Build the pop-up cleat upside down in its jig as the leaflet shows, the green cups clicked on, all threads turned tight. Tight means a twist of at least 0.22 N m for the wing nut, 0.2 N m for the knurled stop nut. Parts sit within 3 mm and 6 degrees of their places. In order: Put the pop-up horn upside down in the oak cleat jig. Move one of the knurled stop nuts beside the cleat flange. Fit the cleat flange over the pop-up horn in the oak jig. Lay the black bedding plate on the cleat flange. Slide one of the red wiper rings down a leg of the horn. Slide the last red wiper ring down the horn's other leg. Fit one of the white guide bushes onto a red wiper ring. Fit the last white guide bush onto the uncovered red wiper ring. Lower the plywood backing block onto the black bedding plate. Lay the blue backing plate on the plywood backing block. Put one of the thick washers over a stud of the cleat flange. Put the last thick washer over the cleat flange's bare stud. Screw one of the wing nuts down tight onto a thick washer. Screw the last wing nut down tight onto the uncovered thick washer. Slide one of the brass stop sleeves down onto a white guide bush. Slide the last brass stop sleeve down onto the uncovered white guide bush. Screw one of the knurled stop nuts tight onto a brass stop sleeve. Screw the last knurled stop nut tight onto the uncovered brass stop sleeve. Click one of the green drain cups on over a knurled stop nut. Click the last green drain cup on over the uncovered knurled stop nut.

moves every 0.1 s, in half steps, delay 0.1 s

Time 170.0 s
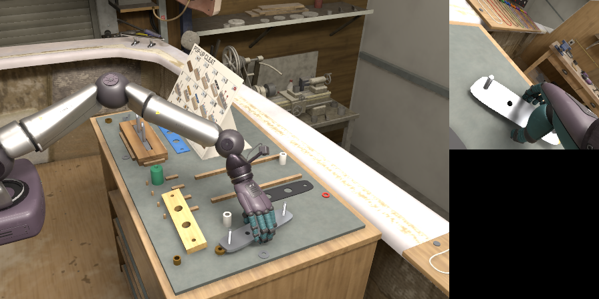C531 R523690464496600495562499421065t515506625i521587626m504586625r487587622l473588609e425615517

Rt500510500i500489500m501500500r500495500l500497499
Rt501509499i500496499m500497499r500499499
Rt502523496i500490498m500494498r500497499
Rt503536491i500483497m500490498r500495499
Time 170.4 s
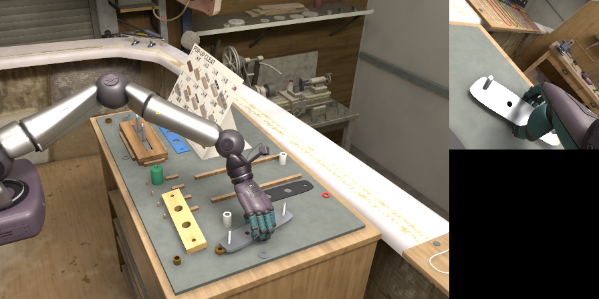C531 R523690464496600495562499421052t515512625i521579626m504580625r487580622l473577609e425615517

Rt503534491i500483497
R499494498t503536490i499479496m501486497l500497500
R499486498
R499470498m500486497
R497444500
R487424512499496498500
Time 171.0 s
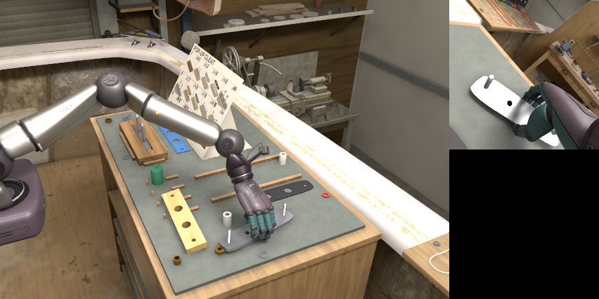C531 R523690464496600496562499421050t516514625i520579625m504579625r487579622l472575609e425614517

R466416535500488500500e455448526
R445426563500478500500e431438541
R429444585502472499500t499536490r501495499e412434550
R419460595502468499500e403432547
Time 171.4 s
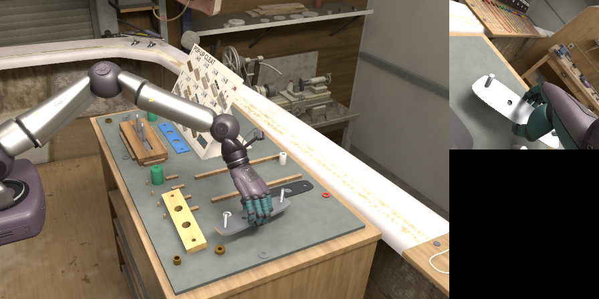C531 R519679469497600495566499425050t517514625i520579625m503579625r487579621l472574609e419607520

R414472599502468499500e399434542
R412476600502466499500
R412476600502466499500
R412476600502466499500
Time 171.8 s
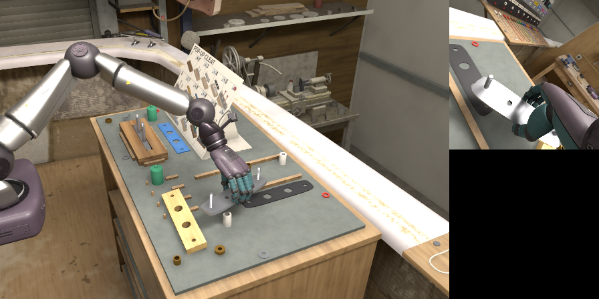C531 R507674484498600495578498437050t516514625i520579625m503579625r487579621l472574609e403596527

R412478600502466499500
R412478600500466500500t498536490i501479496
R412478600501466502500
R413476601503466500500
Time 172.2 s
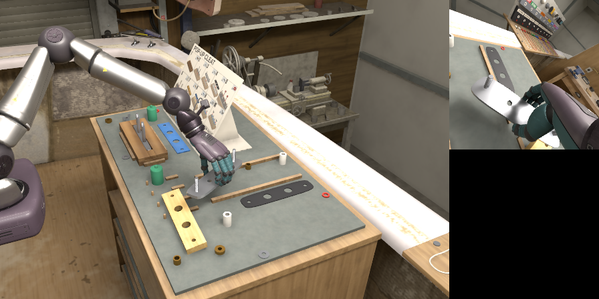C531 R493671500500600496588498453050t516514625i521579625m503579625r487579621l472574609e387587530

R412476600503466500500e406464495
R414476599503466500500e408470493
R412476600503466500500e413472490
R415476600503468500500e418472483
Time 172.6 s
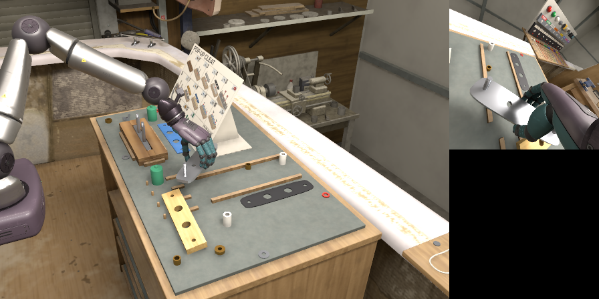C531 R480669517501600496595498470050t514514625i522579626m504579625r488579621l472574609e372581530

R414476599502468499500
R414476599502466499500
R412476600503466500500
R412476600501466502500
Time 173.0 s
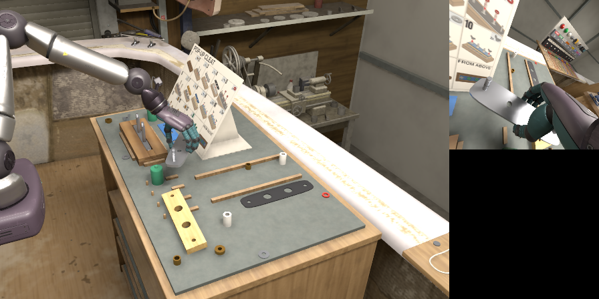C531 R467666533502600497599498487050t514514625i522579626m504579625r488579621l472574609e359576527

R414476599501466502500t501536490i499480496m501487497r500495500
R414476599501466502500
R414476599503466500500
R412476600503466500500
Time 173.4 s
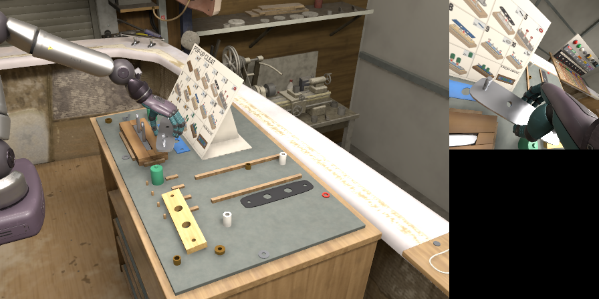C531 R454663549502600498600498506050t514514625i521579626m504579626r487580622l472574609e349573523

R412474600503466500500
R414474599503466500500
R414474599503466500500
R421484591501470502500e474502495
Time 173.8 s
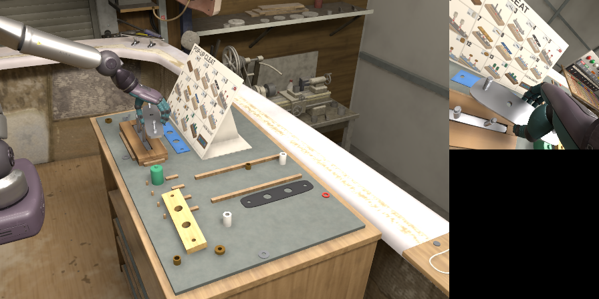C531 R441660566502600499597498524050t514514625i521579626m504579626r487580622l472574609e342571520

R435500573501476502500t502536490e481510504
R455512551501482502500
R475512526
hold
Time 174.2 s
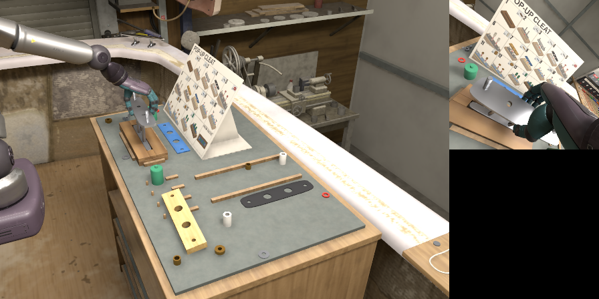C531 R430660579501600500593499538050t514514625i521579626m504579626r487580622l472574609e338572519

hold
hold
hold
hold
hold
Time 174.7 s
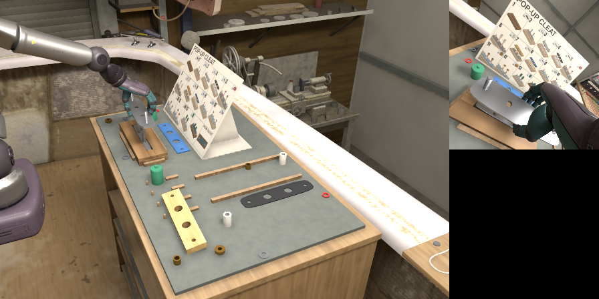C531 R428661581501600501592499540050t514514625i521579626m504579626r487580622l472574609e339572519

R499492496
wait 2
R499502496502500499500
R496510495503500500500
R496518495
R496520495503500500500t503536490
R499516496
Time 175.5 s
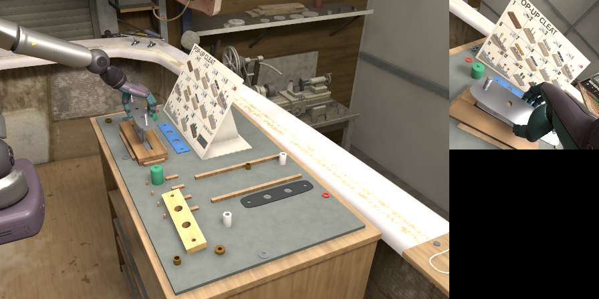C531 R428663580501600501592499540050t514514625i521579626m504579626r487580622l472574609e339572520

R499514496
R500510497
R499508496
R499504498
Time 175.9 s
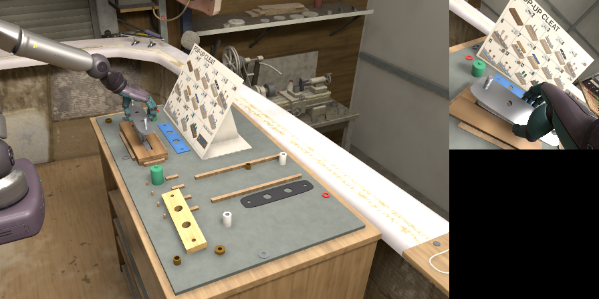C531 R428666580501600502592499540050t516514625i521579626m504579626r487579622l472574609e340573521

hold
R499496498
hold
hold
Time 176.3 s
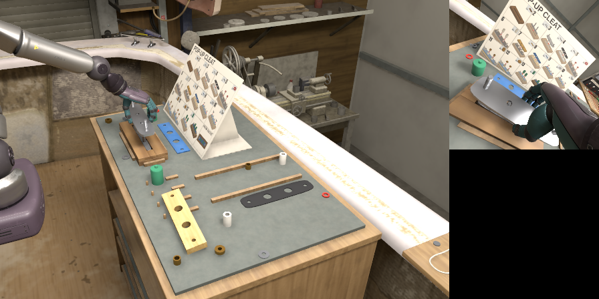C531 R428668580501600502592498540050t516514625i521579626m504579626r487579622l472574609e340574521

R499496496
R498500497
R498504497
R499506498
R500508497
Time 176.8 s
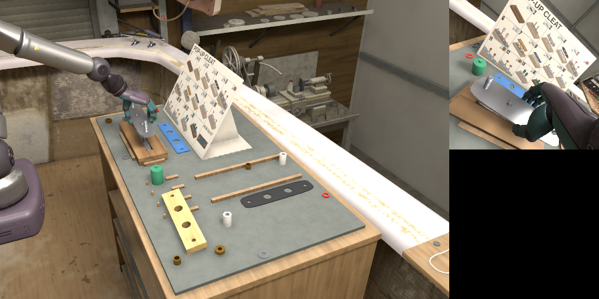C531 R428669580501600502592498540050t516514625i521579626m504579626r487579622l472574609e340574522

R500514497
R499524496
R499534496
R499540496
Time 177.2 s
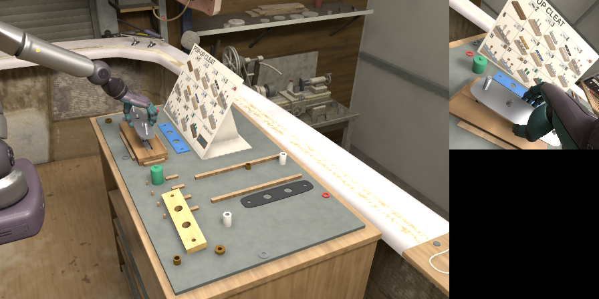C531 R428673580501600502592499540050t516514625i521579625m504579625r487579622l472574609e341575523

R498540497t500536490r501495499
R499536498
R500530497
R500522497
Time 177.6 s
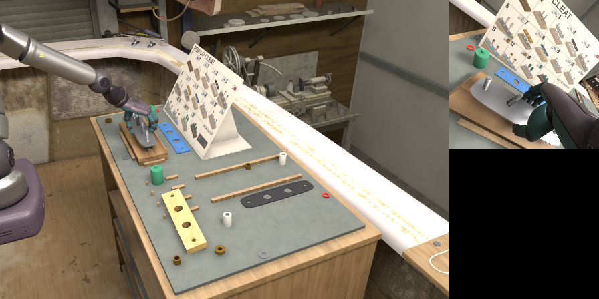C531 R428680580501600502592498540050t515514625i521579626m504579625r488579622l472574609e342577526

R499514496
R498506497
R498500497
hold
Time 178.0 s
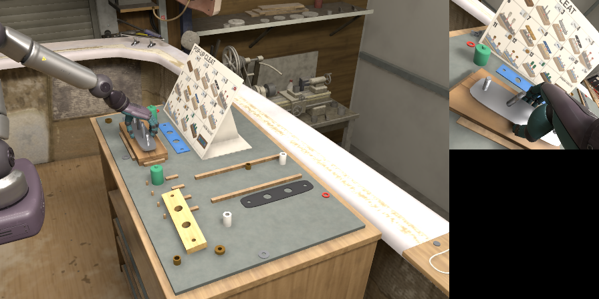C531 R428683580501600502592498540050t515514625i521579626m504579625r488579622l472574609e344578527

hold
R500498497t500519497i499490499m500493499r500497500
Rt501500500i500499500m500499500r500499500
Rt500498500i500502500m500502500r500502500l500502500
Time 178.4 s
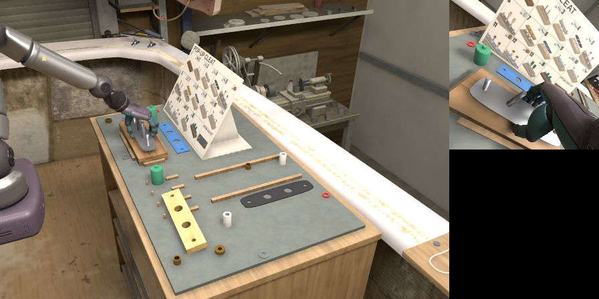C531 R428683580501600502592499540051t515513625i521579626m504579626r488579622l472574609e344579527

R498498497t500496500i500504500m500504500r500504500l500505500
Rt500490499i500510499m500510499r500511500l500513500
Ri500509500r500508500l501511501
Rt500496500i500504500m500504500l500510500
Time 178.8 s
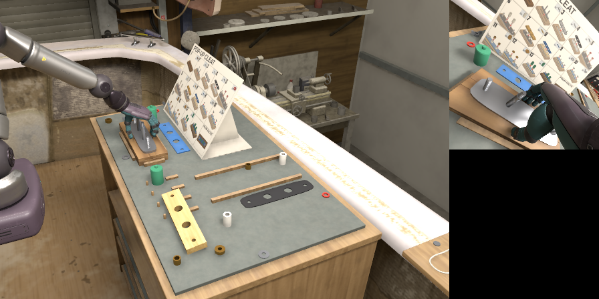C531 R428683580501600502592498540066t515505624i521587625m504587625r488587622l472585609e344579527

Rt500501500
hold
Rt500502500
R499488498
R499466498
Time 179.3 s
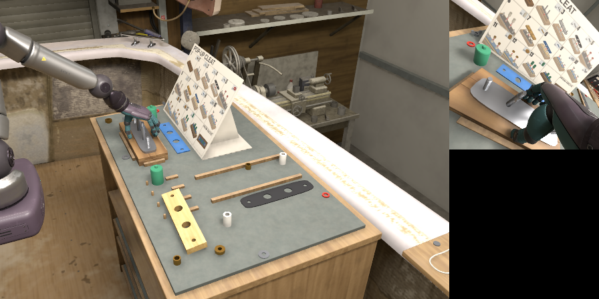C531 R428683580501600502592498540069t515505624i521588625m504588626r488589622l473589609e344579528

R499434498500498500500
R500404497
R500390497498500501500
R500394497496500501500
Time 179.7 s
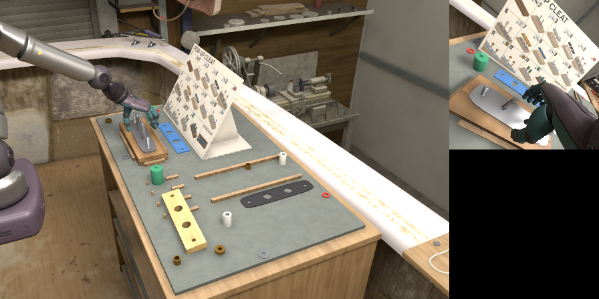C531 R428673580501600502591498541068t515505624i521588625m504588626r488589622l473589609e342576524

R499418498
R499450496
hold
hold
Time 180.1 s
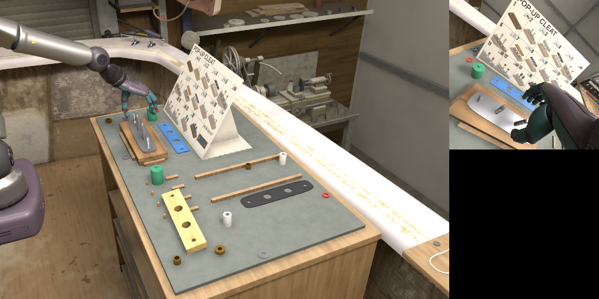C531 R428661580500600500591500541068t515505624i521588625m504588626r488589622l473589609e339571519

hold
R499498498
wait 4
R499498498
hold
hold
Ri500501500m500499500
Rt500496501i499505501m500487496r500493499l501500500
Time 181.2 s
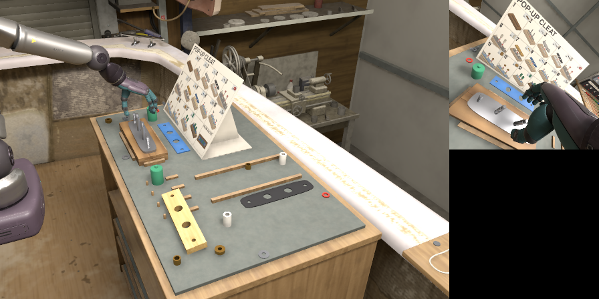C531 R428661580500600500591500540068t515505624i521588625m504588626r488589622l473589609e339571518

Rt500490500i497511500m501465480r500472490l502482502
Rt500486499i495514498m502461462r501454467l506457489
Rt500487498i495511497m502473460r502462453l506451463
Ri497506498r502482462l503473451
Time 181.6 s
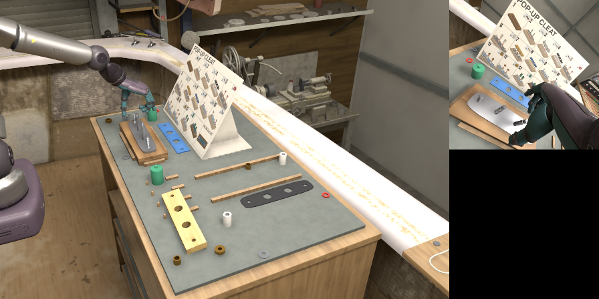C531 R428661580500600500591500540067t515493624i517602625m505548595r489548599l478554605e339571518

Rr501497482l500495467
Rm500499494
Rm500500495r500501495l500501496
hold
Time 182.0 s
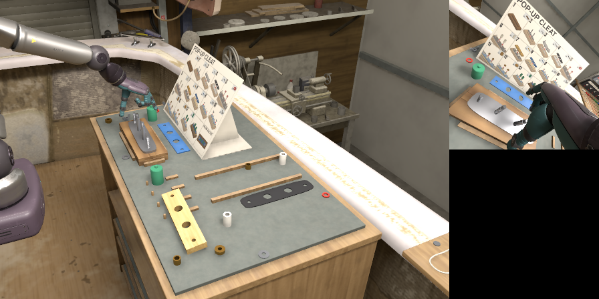C531 R428661580500600500591500540072t515487623i515606623m506543576r490539570l478539562e339571518

Rr500500498
Rr500500499
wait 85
B501501500
B508506500
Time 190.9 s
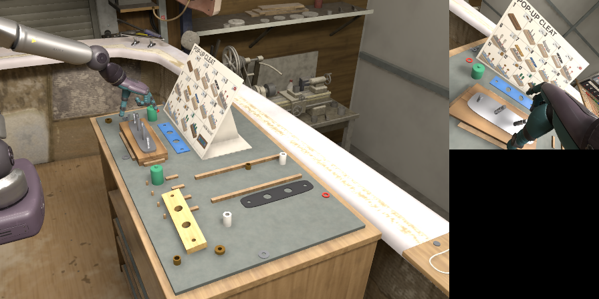C531 R428660580500600500591500540072t515487623i515606623m506543574r490540566l478539560e339571518

B521514501
R502502503 B532521501
B536524501
B531521501
